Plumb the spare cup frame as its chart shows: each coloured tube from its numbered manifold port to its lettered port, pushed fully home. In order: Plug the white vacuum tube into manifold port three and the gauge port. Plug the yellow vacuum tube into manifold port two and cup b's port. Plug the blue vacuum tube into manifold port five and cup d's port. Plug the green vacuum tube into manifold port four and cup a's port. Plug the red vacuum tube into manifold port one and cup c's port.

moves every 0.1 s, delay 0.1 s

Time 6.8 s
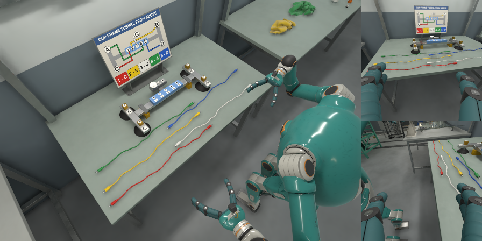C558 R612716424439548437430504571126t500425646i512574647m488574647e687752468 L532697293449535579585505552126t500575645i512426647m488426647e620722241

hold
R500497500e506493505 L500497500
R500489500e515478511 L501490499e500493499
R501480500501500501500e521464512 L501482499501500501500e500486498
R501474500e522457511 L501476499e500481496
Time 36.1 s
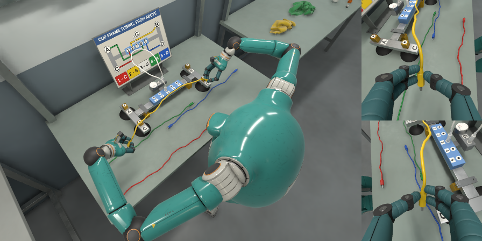C558 R543717457447579469454505589006t500490642i512512645m488514646e648678466 L444717358532572561582511444006t500511642i512489645m488486645e468694263

R509496539501509510500 L522496547513497491500
R508497539501509510500 L522497547513497492500
R506498539501508510500 L521499548513497492500
R504499539501508511500 L520499548513497492500
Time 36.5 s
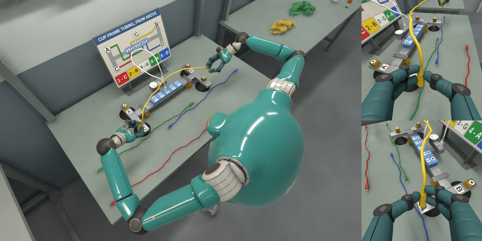C558 R547715475432569477466498594006t500490642i512512645m488514646e655685460 L454715379538555575585510449006t500511642i512489645m488486645e468704272

R501499538501508512500 L519499548513497493500
R498500537501507513500 L518500548513496493500
R495499534500507514500 L517500548513495493500
R491499529499508515500 L515499545513495494500
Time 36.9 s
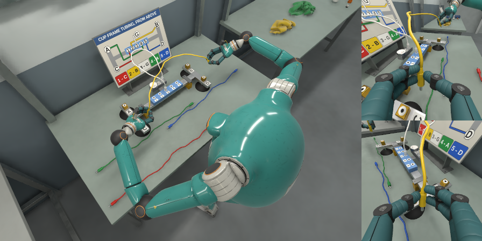C558 R547714492418556486478492597006t500490642i512512645m488514646e655695458 L463714401539535585589510455006t500511642i512489645m488486645e471716286

R486498524498508517500 L514497542512494494500e513519527
R480499517498508517500 L510498537510493495500
R474501511497508516500 L508500534509492495500
R469506506497509516500 L505505532507490495500
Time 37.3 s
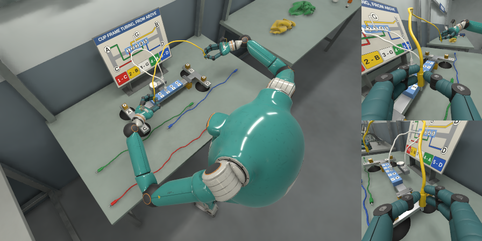C558 R541713503406534495491492599006t500490642i512512645m488514646e649708455 L469713419534516592593509464006t500511642i512489645m488486645e477724298

R465513504497511515500 L504511533505489495500
R463521505497513513500e473533486 L504520536504488495500
R463527507497513512500e470532485 L505527537503488495500
R470525506498511509500e473527485 L504524530501490496500
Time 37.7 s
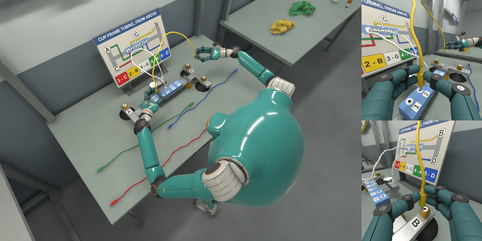C558 R526717505401513508508496600006t500490642i512512645m488514646e638722451 L471717435520506598598504479006t500511642i512489645m488486645e484730308

R480519503499509506500 L503518520500492497500
R490507501500505503500 L501507509
hold
hold
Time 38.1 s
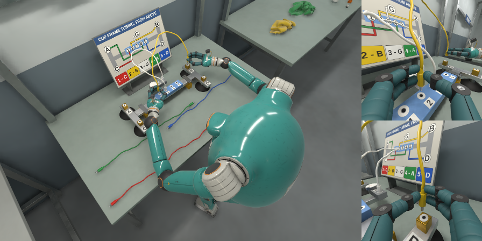C558 R516725507402503521521500598006t500490642i512512645m488514646e629731445 L472725444510504599600500490006t500511642i512489645m488486645e490734315

R501501500 L500501500
hold
hold
hold
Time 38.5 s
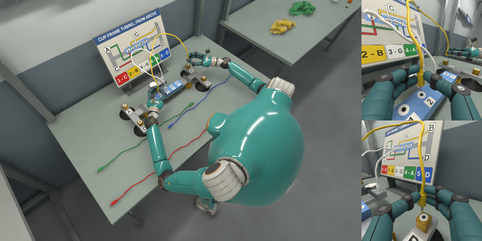C558 R516725507402504521521500598006t500490642i512512645m488514646e629731445 L472725444510504599600500490006t500511642i512489645m488486645e490734315

hold
hold
hold
hold
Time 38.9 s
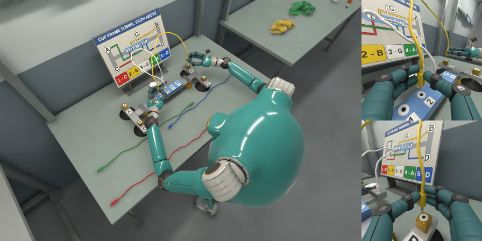C558 R516725507402504521521500598006t500490642i512512645m488514646e629731445 L472725444510504599600500490006t500511642i512489645m488486645e490734315

hold
hold
hold
R501503500501500500500 L501503501501500501500
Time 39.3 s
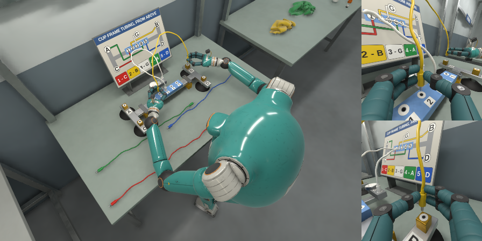C558 R516725507402504521521500598006t500490642i512512645m488514646e629731445 L472725444510504599600500490006t500511642i512489645m488486645e490734315

R501505500503500500500 L502507502501500503500
R501507500504500499500 L503509503500500504500
R501506500504500499500 L502507503500500503500
R501504500 L501504502500500502500
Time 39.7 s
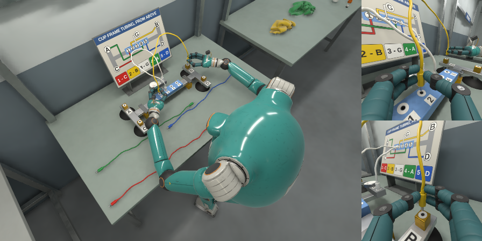C558 R516727507402503521521496598006t500490642i512512645m488514646e628732444 L473727445510503599599504490006t500511642i512489645m488486645e492735316

hold
hold
hold
hold
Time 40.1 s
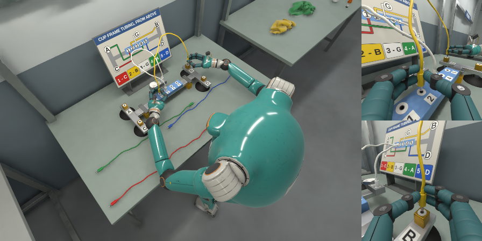C558 R517728507402503521521494598006t500490642i512512645m488514646e628733444 L473728446510504599599506490006t500511642i512489645m488486645e492735316

hold
hold
hold
hold
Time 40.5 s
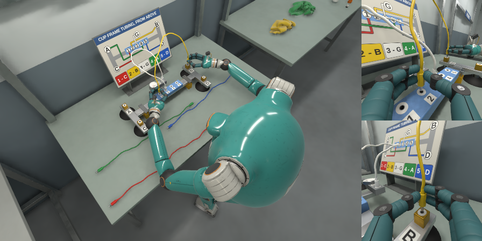C558 R517728507402503521521494598006t500490642i512512645m488514646e628733444 L473728446510504599599506490006t500511642i512489645m488486645e492735316

hold
R499502500501500500500 L501501500
R499504500 L501503500
R499505500 L501505500
R500506500 L500505500
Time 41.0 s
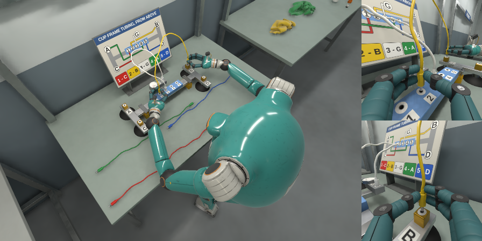C558 R516729507402503521521493598006t500490642i512512645m488514646e627733443 L473729446510504599599506490006t500511642i512489645m488486645e493735316

R500507500 L500506500
R500507500 L500507500
R500506500
hold
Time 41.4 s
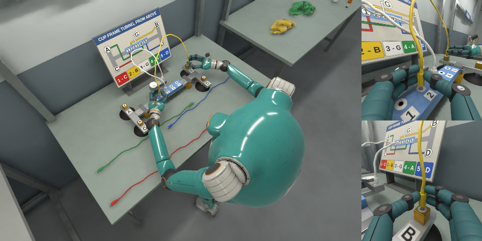C558 R516730507402503521521493598006t500490642i512512645m488514646e626735442 L473730446510503599599506490006t500511642i512489645m488486645e494736317

hold
hold
hold
hold
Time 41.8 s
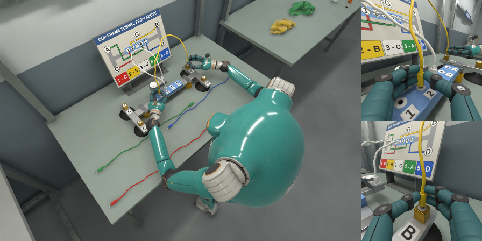C558 R516731507402503521521493598006t500490642i512512645m488514646e626735442 L473731446510503599599506490006t500511642i512489645m488486645e494736317

R500506500500500498500 L500506501
R500510500 L500510501498500500500
R500513500499500498500 L500514500
R499516501 L500516500
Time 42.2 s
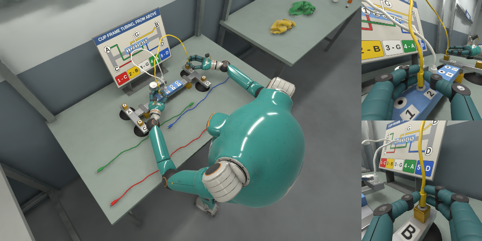C558 R516732507402504521521492598006t500490642i512512645m488514646e626735442 L473731446509503600599506490006t500511642i512489645m488486645e495736317

R499517501 L499517501497500500500
R499515501499500498500 L499515502
R499515501
hold
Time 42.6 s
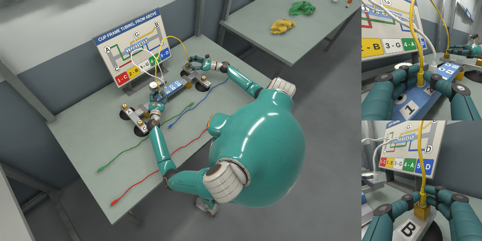C558 R516733507402504521521493598006t500490642i512512645m488514646e625735441 L473733445509504600599506491006t500511642i512489645m488486645e495736318

L499515502
hold
hold
hold
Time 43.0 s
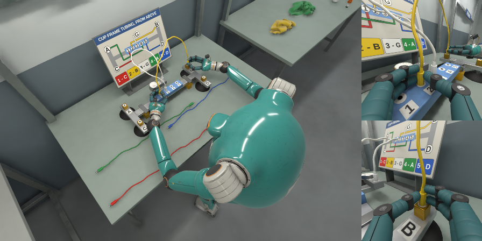C558 R516733507402504521521493597006t500490642i512512645m488514646e625735441 L473733445509503600599506491006t500511642i512489645m488486645e495736318

hold
hold
hold
R499508501499500499500 L499507502498500500500
